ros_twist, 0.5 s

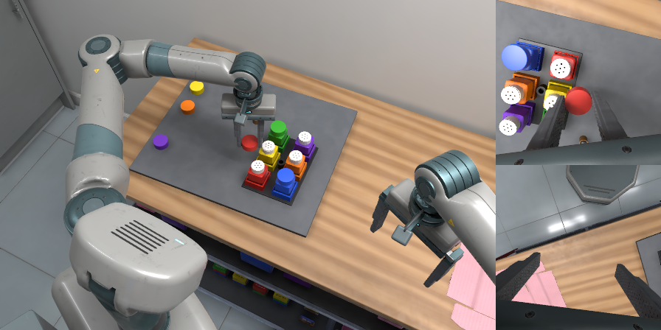R 510 -115 1098, 0 0 -100, 0 100 0, 128. L 506 376 927, 0 1 -100, -77 64 0, 43. Base. Camera 68 -253 1958, 31 46 -83, 81 -59 -2

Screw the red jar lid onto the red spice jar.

right_twist: {linear: {x: 0.000, y: -0.001, z: 0.000}, angular: {x: 0.00, y: 0.00, z: 0.00}}
right_gripper: {position: 0.128}
left_twist: {linear: {x: -0.023, y: -0.085, z: -0.006}, angular: {x: 0.00, y: 0.00, z: 0.90}}
left_gripper: {position: 0.038}
cmd_vel: {linear: {x: 0.000, y: 0.000}, angular: {z: 0.000}}
